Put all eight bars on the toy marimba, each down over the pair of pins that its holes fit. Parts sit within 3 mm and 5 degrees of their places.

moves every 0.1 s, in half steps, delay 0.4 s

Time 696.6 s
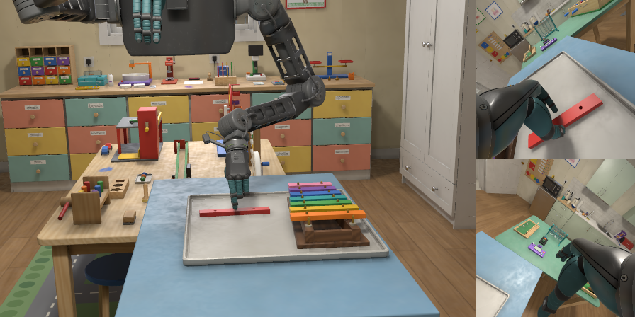C514 R457514574500600500506500400096t515488623i521606624m504606625r487607622e377495637 L494630648500600499491501600018t515476625i515431625m506456574r490460566e552569741

hold
L502502499t500501500i500498500
L502506499
L502510499
L499510498
L499508498501502502500
L500508500
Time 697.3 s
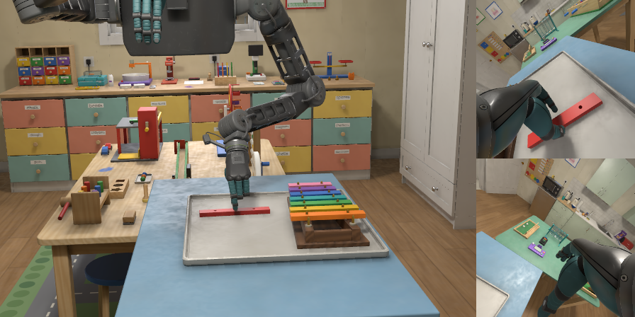C514 R457514574500600500506500400096t515488623i521606624m504606625r487607622e377495637 L494630648500600499491501600019t515477625i515430625m506456574r490460566e552569741

L502508499500500500500
L500510500
L498508501
hold
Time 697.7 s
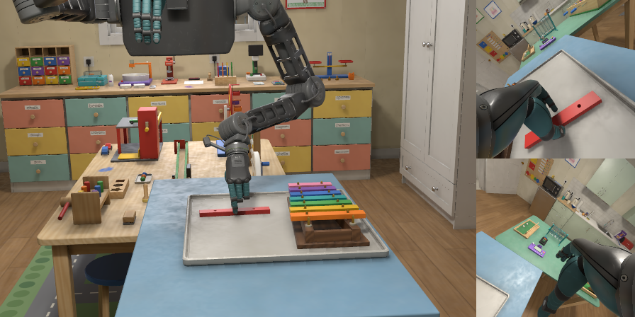C514 R457514574500600500506500400096t515488623i521606624m504606625r487607622e377495637 L494632648500600500492500600020t515477625i515429625m506456574r490460566e552569741

hold
hold
Lt501495500i500504500
hold
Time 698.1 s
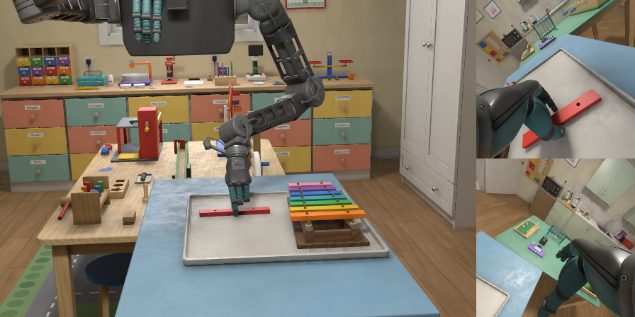C514 R457514574500600500506500400096t515488623i521606624m504606625r487607622e377495637 L494634648500600500492500600020t515477624i515429625m506456574r490460566e552569741

Lt501494500i500504500
Lt500494500i500504500
Lt500494499i500504500
Lt500494499i500504500
Lt500498499i500501500
Lt500494499i500505499m500500499r500500499
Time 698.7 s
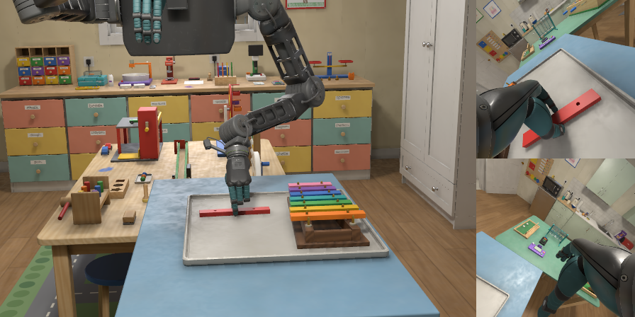C514 R457514574500600500506500400096t515488623i521606624m504606625r487607622e377495637 L494634648500600500492500600015t515474625i515432625m506456574r490460566e552569741

Lt501489497i501509497m500500497r500500497
Lt501486497i501511497
Lm500500497r500500497
Lm500500497r500500497
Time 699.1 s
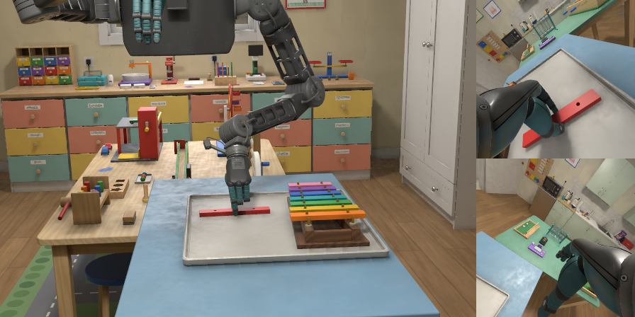C514 R457514574500600500506500400096t515488623i521606624m504606625r487607622e377495637 L494634648500600500492500600012t515472625i515434626m506456574r490460566e552569741

Lm500500497
Li502511497m500500497r500500497
L500492497
L502476496m500500497r500499497
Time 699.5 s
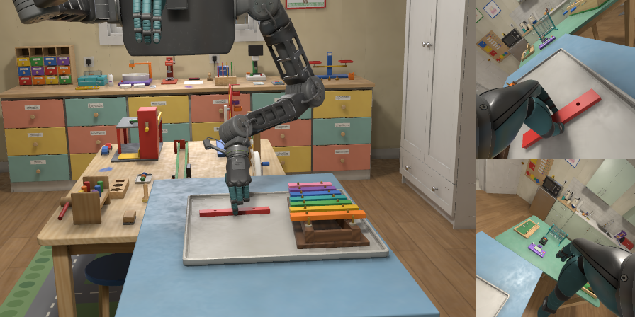C514 R457514574500600500506500400096t515488623i521606624m504606625r487607622e377495637 L494634648500600500492500600011t515472625i515435625m506456571r490460563e552569741

L508452491
L519432483m500500497r500499498
L534424466
L550426450500502500500m500499498r500499499
